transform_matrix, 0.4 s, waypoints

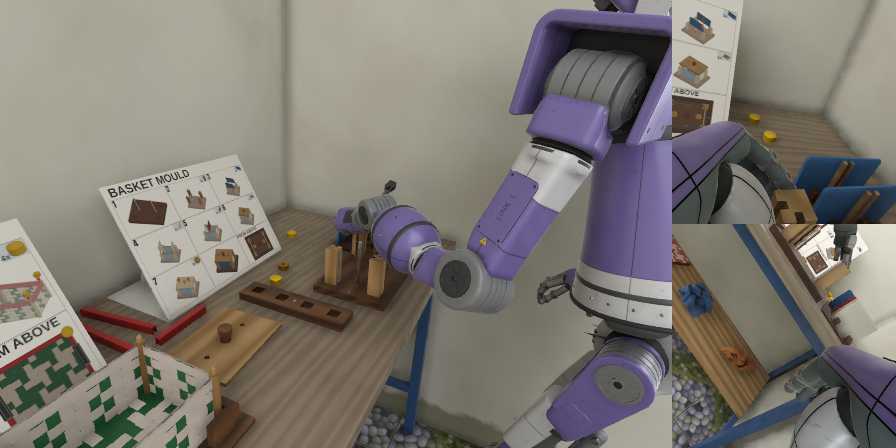R 96 -201 769, 31 -18 -93, 80 58 15, 96, tips 15 -12 123, 21 106 124, 4 106 125, -13 107 122. L 533 119 908, 32 -70 -64, -91 -41 0, 24, tips 15 -25 124, 24 -65 126, 6 -65 126, -10 -43 56. Base. Camera -193 823 1303, 71 -61 -36, -64 -77 4
right matrix: -0.511 0.801 0.311 0.096 0.796 0.578 -0.181 -0.201 -0.325 0.155 -0.933 0.769; gripper: 0.096; thumb: 0.015 -0.012 0.123; index: 0.021 0.106 0.124; middle: 0.004 0.106 0.125; ring: -0.013 0.107 0.122
left matrix: 0.260 -0.912 0.316 0.533 -0.585 -0.409 -0.700 0.119 0.768 -0.003 -0.640 0.908; gripper: 0.024; thumb: 0.015 -0.025 0.124; index: 0.024 -0.065 0.126; middle: 0.006 -0.065 0.126; ring: -0.010 -0.043 0.056
base: 0.000 0.000 0.000

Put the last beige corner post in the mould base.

left matrix: 0.260 -0.913 0.316 0.533 -0.586 -0.409 -0.700 0.119 0.768 -0.003 -0.641 0.897; gripper: 0.009; thumb: 0.015 -0.042 0.120; index: 0.023 -0.056 0.123; middle: 0.006 -0.056 0.122
